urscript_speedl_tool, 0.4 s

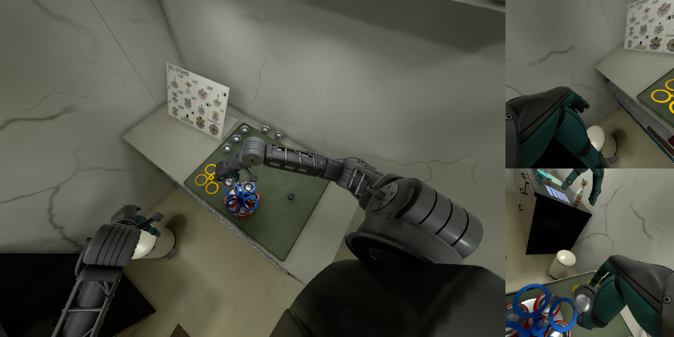R -105 653 278, -2 100 0, -100 -2 -3, 33, tips 15 13 125, 16 77 125, 7 45 63, -10 43 56. L -346 566 95, 0 100 0, 76 0 -65, 96, tips 15 12 123, 21 -106 124, 4 -106 125, -13 -107 122. Base. Camera 1673, 0 89 45, 100 0 0

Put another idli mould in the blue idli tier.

speedl(in_tool([0.136, -0.021, -0.026, 0.00, 0.00, -0.12]), a=5) # right
rq_move(208) # right
set_thumb([0.000, 0.000, 0.000]) # right
set_index([0.000, 0.000, 0.000]) # right
set_middle([0.000, 0.000, 0.000]) # right
set_ring([0.000, 0.000, 0.000]) # right
speedl(in_tool([0.000, 0.000, 0.000, 0.00, 0.00, 0.00]), a=5) # left
rq_move(0) # left
set_thumb([0.000, 0.000, 0.000]) # left
set_index([0.000, 0.000, 0.000]) # left
set_middle([0.000, 0.000, 0.000]) # left
set_ring([0.000, 0.000, 0.000]) # left
set_base([0.000, 0.000, 0.000])
